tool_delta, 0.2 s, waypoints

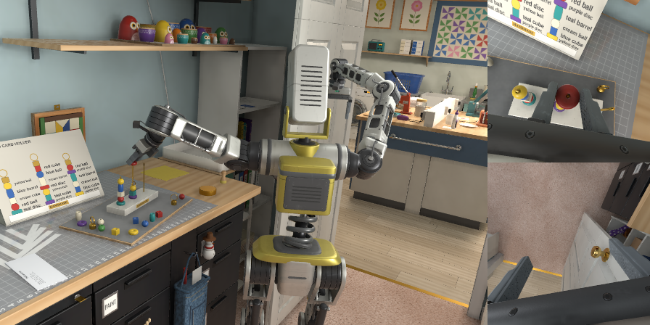R 408 325 1891, 0 100 0, -100 0 1, 110. L -402 524 1683, -63 74 23, 35 0 94, 33. Base. Camera 719, 2 29 96, 100 -7 0

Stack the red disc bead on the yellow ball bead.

R500500500 L477500525500500500467 B500500500
